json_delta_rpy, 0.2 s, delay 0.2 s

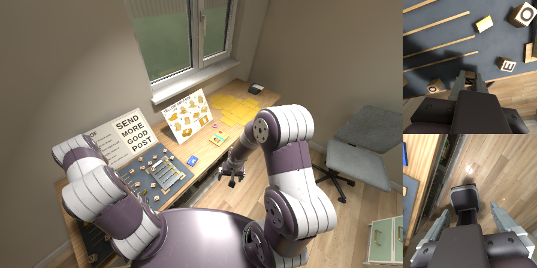R 329 -117 179, 0 0 -100, 0 -100 0, 94. L 171 327 43, -1 0 -100, 41 -91 0, 24. Base. Camera 20 8 857, 67 5 -74, 8 -100 0

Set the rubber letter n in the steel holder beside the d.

{"left": {"position": {"x": -0.2, "y": -0.3, "z": 12.2}, "grip": 0.13}}
